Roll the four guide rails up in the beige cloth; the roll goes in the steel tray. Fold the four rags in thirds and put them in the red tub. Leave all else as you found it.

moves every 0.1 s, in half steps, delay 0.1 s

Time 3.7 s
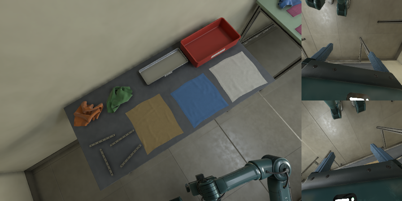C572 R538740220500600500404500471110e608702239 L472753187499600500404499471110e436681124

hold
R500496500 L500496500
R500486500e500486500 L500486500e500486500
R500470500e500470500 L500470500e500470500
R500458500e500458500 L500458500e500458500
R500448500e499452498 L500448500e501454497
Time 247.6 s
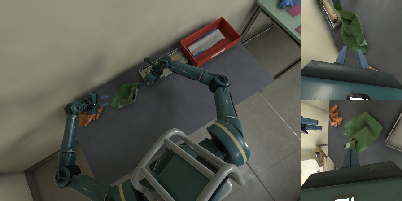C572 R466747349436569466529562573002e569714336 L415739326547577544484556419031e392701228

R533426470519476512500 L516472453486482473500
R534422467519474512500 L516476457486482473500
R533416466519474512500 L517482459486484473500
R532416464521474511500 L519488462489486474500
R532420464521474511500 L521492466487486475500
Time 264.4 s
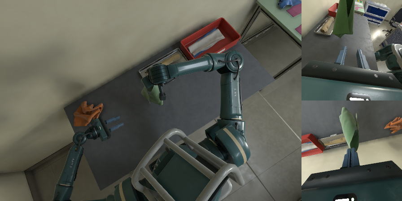C572 R485695336481593532414500449002e564666338 L439729294578542546551500414031e389701194

hold
hold
hold
hold
hold
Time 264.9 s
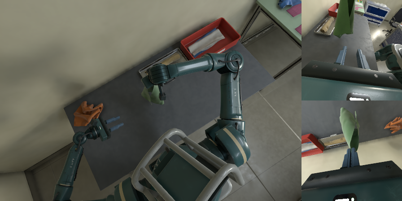C572 R485695336481593532414500449002e564666338 L439729294578542546551500414031e389701194

hold
hold
hold
hold
hold
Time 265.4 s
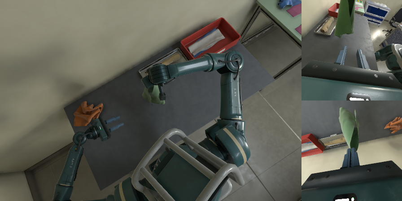C572 R485695336481593532414500449002e564666338 L439729294578542546551500414031e389701194

hold
hold
hold
hold
hold
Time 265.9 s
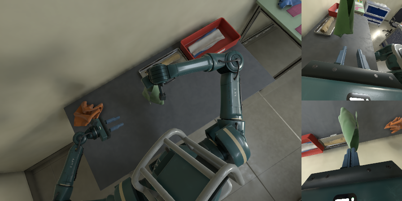C572 R485695336481593532414500449002e564666338 L439729294578542546551500414031e389701194

hold
hold
hold
hold
hold
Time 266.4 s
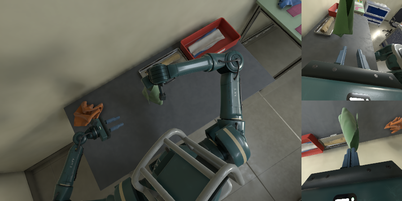C572 R485695336481593532414500449002e564666338 L439729294578542546551500414031e389701194

hold
R500500500500504500500 L503502505500498500500
R500500500500508500500 L508504509502494499500
R500500500500512500500 L514508515502492499500
R500500500500514500500 L518510517500492500500
R500500500502518499500 L520510521500490500500
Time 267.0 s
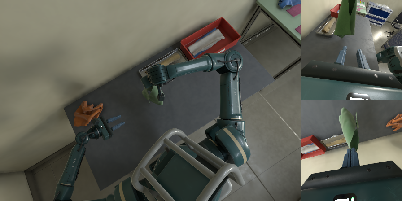C572 R485695336483593533411500454002e563665338 L441731296576541550555500416031e389702195

R500500500502522499500e491478494 L521510522502488499500
R500500500500524500500e494468490 L523512526502486499500
R500500500500524500500 L524514528502486499500
R500500500500526500500e489476490 L527514528502486499500
R500500500500528500500e490470487 L525516529502484499500
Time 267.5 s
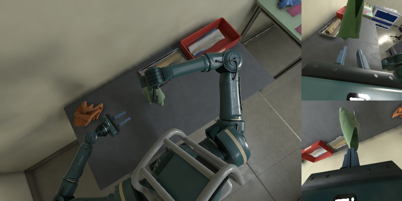C572 R485695336490593536404500473002e561660337 L447734303570540559564501423031e389704199

R500498500500528500500 L528516530502484499500
R500500500500526500500 L527514528501484497500
R500502500500526500500e487478490 L528514530501484497500
R500500500500526500500e489468486 L525514529502484499500
R500498500500524500500 L522512524502488499500e497468544
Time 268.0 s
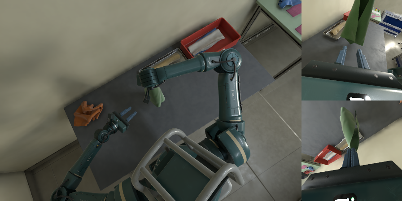C572 R485695336499593538400500498002e557655334 L454738311561539569574500433031e389705206

R500500500500520500500 L519512519502490499500e496466540
R500500500500516500500 L518510517500490500500
R500500500500516500500e493486493 L521508515501492497500
R501500497500518500500 L518508517501490497500e515558505
R499500498500516500500e493480488 L513510518500490500500
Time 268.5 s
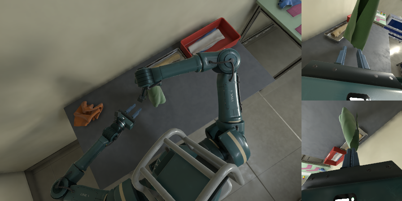C572 R485695336506593537401500515002e555651332 L460741317555537574580500440031e389703214

R500500500500512500500 L509506515500492500500
R500498500500508500500 L505504511502494499500
R500500500500506500500 L501502506502496499500
R500500500 L501502502
hold
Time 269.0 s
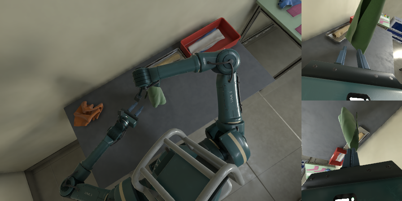C572 R484695336509593536403500524002e553648330 L461743320551537578584500445031e392714215

hold
hold
hold
hold
hold
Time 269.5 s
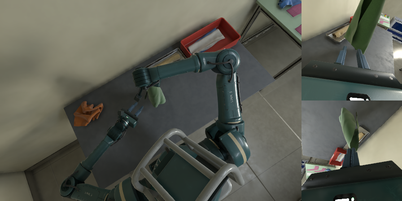C572 R485695336509593536403500524002e553648330 L462743320551537578584500445031e393714215

hold
hold
hold
hold
hold
